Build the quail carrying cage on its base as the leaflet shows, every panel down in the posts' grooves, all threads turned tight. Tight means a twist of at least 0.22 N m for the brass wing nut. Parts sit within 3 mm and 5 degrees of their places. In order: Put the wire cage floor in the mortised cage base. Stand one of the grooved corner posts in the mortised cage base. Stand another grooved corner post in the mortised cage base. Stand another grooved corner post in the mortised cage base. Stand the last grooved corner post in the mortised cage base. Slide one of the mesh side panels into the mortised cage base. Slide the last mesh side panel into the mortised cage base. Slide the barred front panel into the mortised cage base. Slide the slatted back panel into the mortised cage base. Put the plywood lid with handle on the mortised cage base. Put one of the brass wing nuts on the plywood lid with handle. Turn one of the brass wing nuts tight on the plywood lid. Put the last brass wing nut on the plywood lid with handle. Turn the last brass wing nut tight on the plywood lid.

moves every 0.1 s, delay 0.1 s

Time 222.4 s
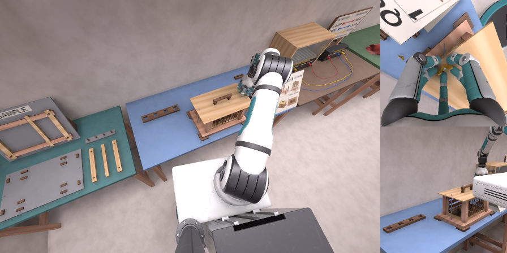C561 R596699430500600500405500467030t500477647i522493647m514519647r486519647l478493647e566587346

Rt500505500i494502500m497496500r504495500l505502500
Rt500505500i494502500m497496500r504495500l505502500
Rt500505500i494502500m497496500r504495500l505502500
Rt500505500i494502499m499499499r501499499l506502499
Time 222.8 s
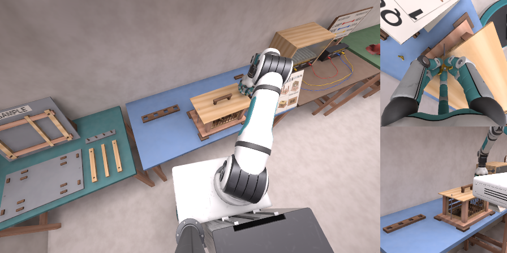C561 R596699430500600500405500468018t500484647i514496647m511514647r490514648l484495647e566587347

Rt500505500i493502499l507502499
Rt500505500i497501499l507503499
Rt500506499l506503499
Rt500506499l507503500
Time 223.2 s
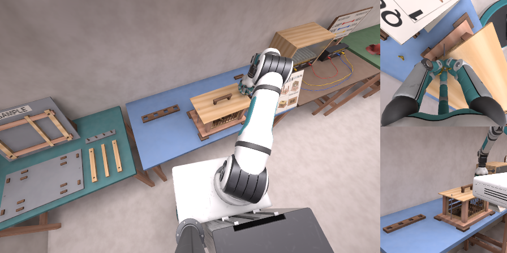C561 R596699430500600500405500468016t500489647i511497648m511515647r489514648l488495648e566586347

Rt500507499l509503501
Rt500505497i492502496m496495497r505494496l509503496
Rt500511492i483505490m491487492r510487491l516505487
Rt500516488i476507484m487481487r514481486l523507479
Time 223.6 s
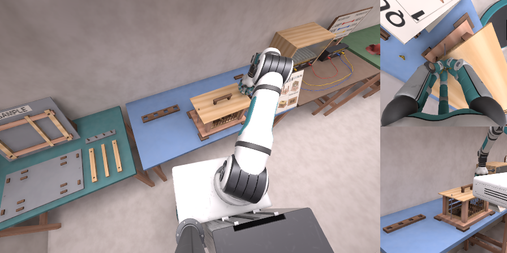C561 R596698431500600501405500468014t500491649i512497648m511515647r490514647l491497651e566586346

Rt500517489i476507483m487481486r514481486l524508480
hold
Rt500515490m488483487l524507482
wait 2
R500503498500520500500
R500503498500541500500
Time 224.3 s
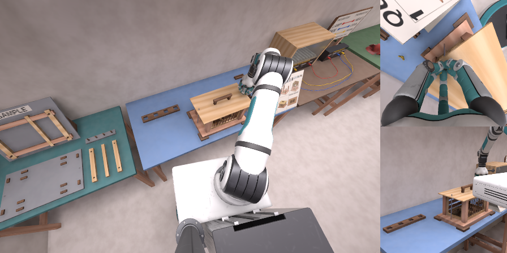C561 R596699430500600500405500468009t500493646i510498647m509513646r491512646l490497648e566586347

R500503497500547500500
R500503497500548500500m488484488
R500503497500548500500
R499503497500548500500
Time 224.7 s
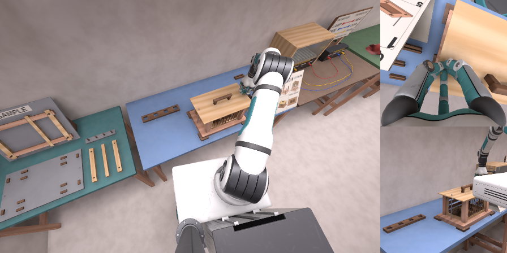C561 R596699430500600500406500533009t500493646i510498647m509512645r492512646l491498648e566586346

R499503498501548500500r512481486
R499503498501548500500
R499503498500548501500m487485488
R499503498500548501500
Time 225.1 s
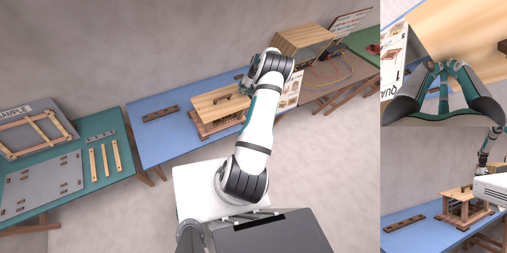C561 R596699429500600501452500588009t500493646i510498647m509512645r492512646l491498647e566585346

R499503499500549500500
R498503499500549500500t500513492i480506486m489488491r511483488l521506485
R499503499500548500500
R499503500500548500500m490489492
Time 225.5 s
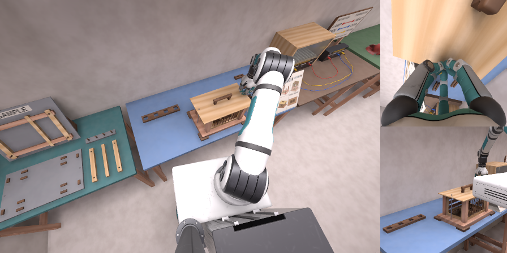C561 R595699429500600500514500599008t500493646i510497647m508511645r492512646l490498647e566584346

R499503500500548500500r511482487
R499503500500548500500
R500503500500548500500m489490492
R500503500500548500500
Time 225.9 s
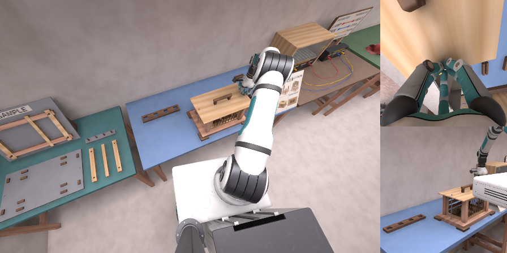C561 R594699429500600501582499557008t500493646i510497647m508511645r492513646l490498648e565584346

R500503500500549501500r510482487
R501503501500549501500
R501503500499548500500
R501503500499545500500m489491492
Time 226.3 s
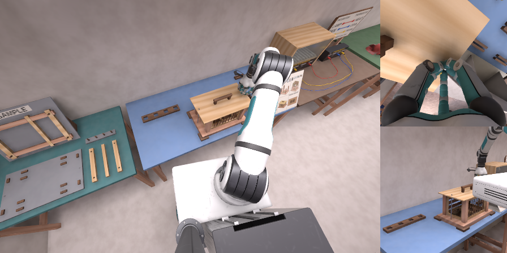C561 R594699430500600501599500488008t500493646i510497647m508511645r492512646l490498648e565585346

R501503499500528500500r510481487
R501503498500510500500
hold
Rr510481486
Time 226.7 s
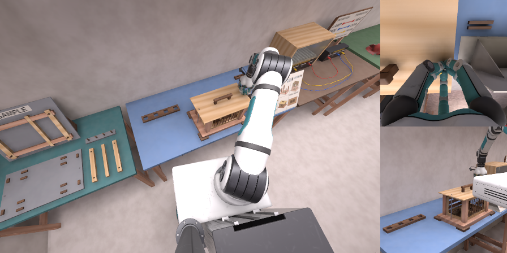C561 R594699430501600501585500448008t500493646i510497647m508511645r492512646l490498648e565585346

R501503498500503501500
R501503499500514501500
R501503499500526500500i479506485m488491492l522506484
R501503499500532500500t500514491r511480485
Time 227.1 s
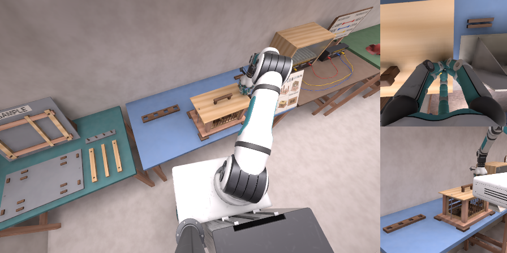C561 R594699430500600501580500440008t500493646i510497647m508511645r491512646l490498648e565585347

R501503499500533501500i478507485m487491492r511479485
R501503499499534501500t500515490i477507484m487490491r511479484l524507482
R501503499499531500500
R501503498500519500500
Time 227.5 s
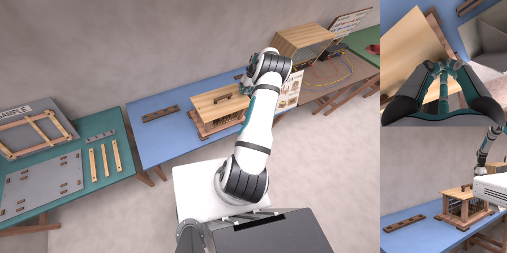C561 R594699431500600500542500409008t500493646i510497647m508511645r491512646l490498647e565586347

Rm486490491
R500503498
Rm486491491r511478484
R500503498500504500500
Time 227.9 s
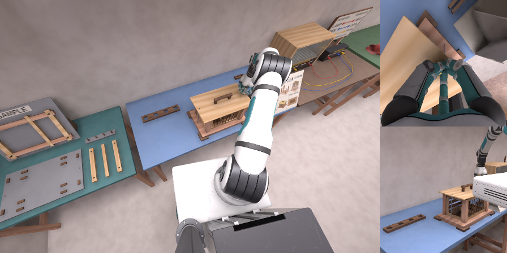C561 R595699431500600501527500404008t500493646i509497647m508511645r491512646l490498647e565586347

R501503498500521501500
R501503499500535501500
R501503498500526500500
R500503498500510500500
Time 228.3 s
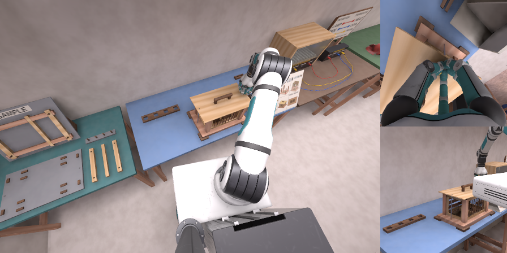C561 R595699431500600500499500400008t500493646i509497647m508511645r491512646l490498647e566586347

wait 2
R500501498t500508496i488504493m493496496r506488493l513504492
R500500498t500501500i499500500m500499500r500499500l501500500
Rt500499500i501500500m500501500r500501500l499500500
R500500498m501501500r500500499
Rt500500499i500500499r499500499l500500499
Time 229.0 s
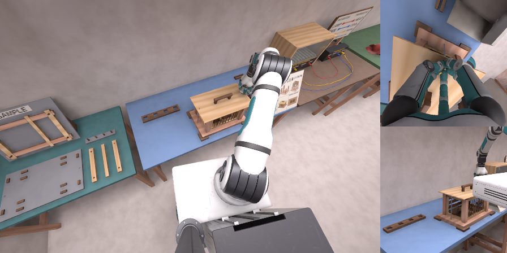C561 R595698431501600500491500400010t500491647i511497648m508511645r491514647l489497648e566586347

Rt500500499i500500499m501502500r499500499l500500499
Rt500496499i504499499m504505500r497503499l496499499
Rt500490500i509498499m507510501r494507500l491497499
R500499498t500487500i513497498m510514501r493509500l487496498
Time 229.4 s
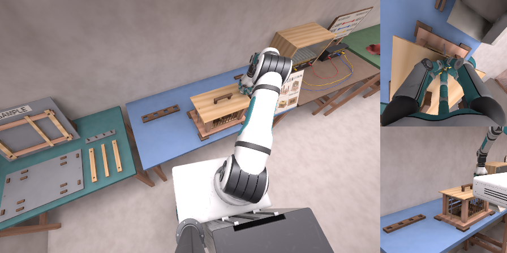C561 R595698431500600500491500400014t500489646i512495647m509513645r490515646l487496648e566586347

R500492494t500486501i517496499m509512502r492510501l486495499
R500484491500498500500t500490500i517496499m506508501r494508501
R500487492500481500500t500494500i513497500r497505501l495498501
R500496496500460500500i502499501m500501500r499501500
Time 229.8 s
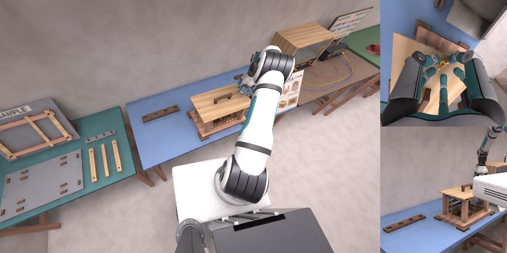C561 R595695429500600500492500400044t500474647i528491645m519526646r482525646l474492646e565582345

R500500499500451500500i496501501m499499500r501499500
R500501500500449500500i494501501m498498500r501498500
R500500499500449500500m498497500r502498500
R500501499500449500500m498497500r502498500
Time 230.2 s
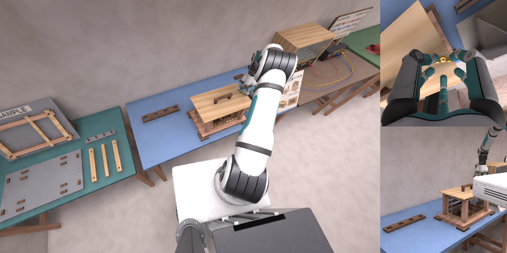C561 R595694428500600500557500418046t500471647i530491646m519527646r481526646l472491647e565581344

R500500499500449500500
R500501499500449500500m499498500
R500500499500449500500
R500500499500449500500
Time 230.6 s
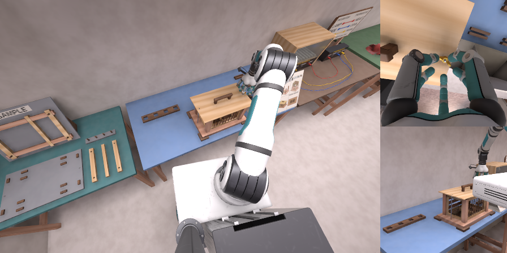C561 R595694428500600500599500483042t500471647i528491646m517524646r483524646l472491647e565581344

R500500499500449500500
R500501499500449500500
R500501499500449500500
R500500499500449499500
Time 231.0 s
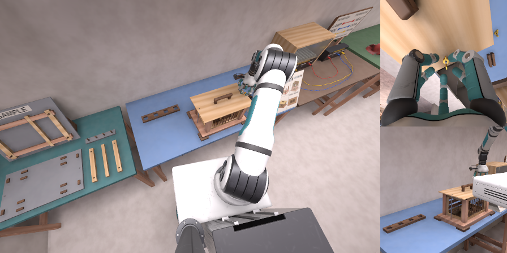C561 R595694428500600500582500558042t500471647i528491646m517523646r483524646l472491647e565581344

R500500499500450499500
R499500499500454500500
R500501499500470500500
R500501499500487500500
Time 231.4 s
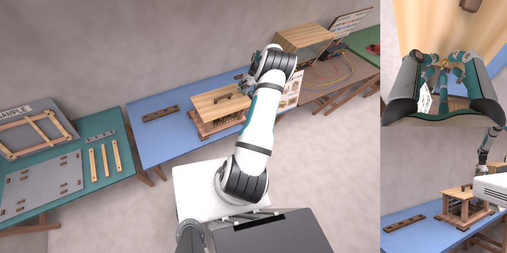C561 R595694428500600500520500598042t500471647i528491646m517523646r483524646l472491647e565581344

hold
R500500499
hold
hold
R500501499500496500500
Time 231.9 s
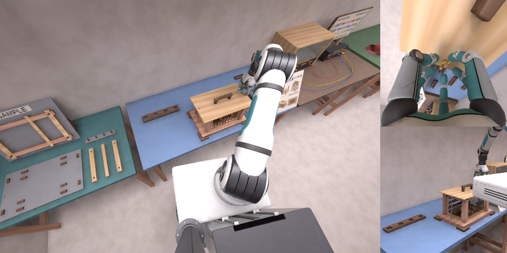C561 R595694428500600500508500600042t500471647i528491646m517523646r483524646l472491647e565581344

R500503499500492500500
R500507499500493500500
R501510500500496500500
R501511500
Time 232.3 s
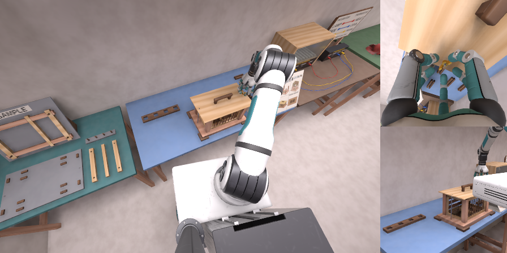C561 R595695428500600500500500600042t500471647i528491646m517523646r483524646l472491647e565582345

R501511499501499500500
R500507499
hold
hold
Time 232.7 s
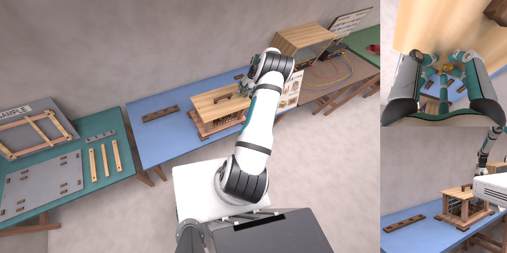C561 R595699428500600500498500600042t500471647i528491646m517523646r483524646l472491647e566585346

hold
Rt500503500i497501500m498498500r501497500l504501500
Rt500505500i496501500m497496500r502496500l505502500
Rt500505500l506502500
Rt500505500i496501500m497496500r503496500l506502499
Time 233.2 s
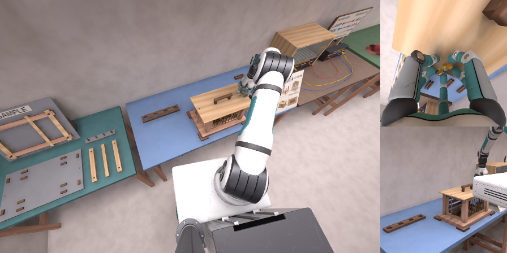C561 R595699429500600501498499600036t500475647i525492646m515521646r484521646l475492647e566585346

Rt500505500i496502500m497496500r503496500l506502499
Rt500505500i496502500m497496500l505502500
Rt500505500i496502500m497496500r503496500l505501500
Rt500505500i495501500m497496500r503496500l504501500
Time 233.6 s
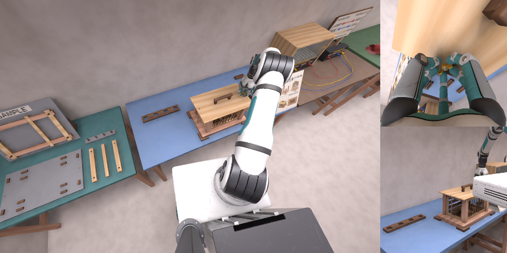C561 R595699429500600501498499600025t500481647i521493646m512517647r487517647l482494647e566585346

Rt500505500i495501500m497496500r503496500l505502500
Rt500505500i495501500m497496500r503496500l505502500
Rt500505500i495502500m500500499r503496500l505502500
Rt500505500i495502500r501499500l506502500
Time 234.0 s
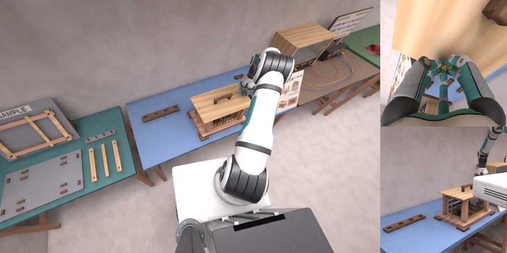C561 R595699429500600501498499600017t500486647i517494647m510514647r490514647l486495647e566585346

Rt500505500i495502500l506502499
Rt500506500i494502499r500500499l507502499
Rt500506499i494503499l509503501
Rt500502499i495502499
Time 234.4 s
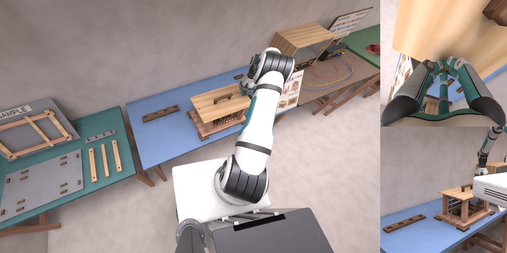C561 R595699429500600500498500600015t500491648i513495648m511516647r490514647l489497649e566584346

Rt500508495i490504494m495493496r506491495l511503492
Rt500514491i482506488m490486491r511484490l519506483
Rt500519488i476508482m487482487r514479485l525508477
Rt500516490i479507485m490485490r512481487l523507481
